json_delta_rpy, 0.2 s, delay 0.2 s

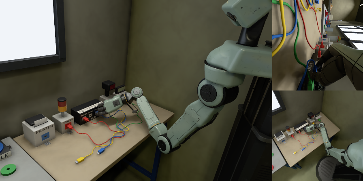R 644 -260 49, 79 -22 -57, 34 94 10, 3, tips 21 42 148, 22 75 150, 8 54 76, -14 52 67. Base. Camera 283 722 666, 14 -91 -40, -98 -19 10

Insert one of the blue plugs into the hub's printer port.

{"arm": {"position": {"x": -1.0, "y": 0.9, "z": 0.2}, "grip": 0.07, "thumb": {"thumb_x": 0.3, "thumb_y": -4.3, "thumb_z": 0.1}, "index": {"index_x": -0.2, "index_y": 2.8, "index_z": -0.8}}}
